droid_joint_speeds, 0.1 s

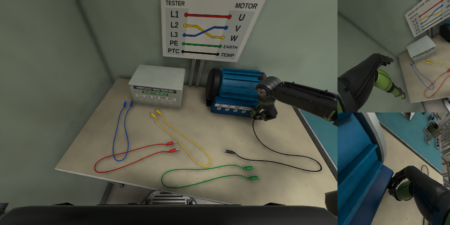R joints 85 61 -104 84 66 -85 131, 489 -464 58, 9 17 -98, -19 -96 -19, 7, tips 14 34 124, 23 56 125, 5 57 125, -10 43 56, -22 41 51. L joints 6 142 42 83 132 -93 27, 327 274 627, 0 0 -100, -100 0 0, 96, tips 15 12 123, 21 -106 124, 4 -106 125, -13 -107 122, -28 -104 102. Torso joints 473. Base. Head 0 52. Camera 97 -1 585, 62 0 -78, 0 -100 0

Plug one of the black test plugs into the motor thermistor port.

[0.00, -0.02, 0.02, -0.01, 0.01, -0.01, 0.09, 1.00, 0.010, 0.042, -0.022, -0.003, -0.014, -0.013, -0.001, -0.021, -0.010, 0.000, 0.000, 0.000, 0.000, 0.000, 0.000, 0.00, 0.00, 0.00, 0.00, 0.00, 0.00, 0.00, 0.00, 0.000, 0.000, 0.000, 0.000, 0.000, 0.000, 0.000, 0.000, 0.000, 0.000, 0.000, 0.000, 0.000, 0.000, 0.000, 0.000, 0.000, 0.000, 0.00, 0.00, 0.00]
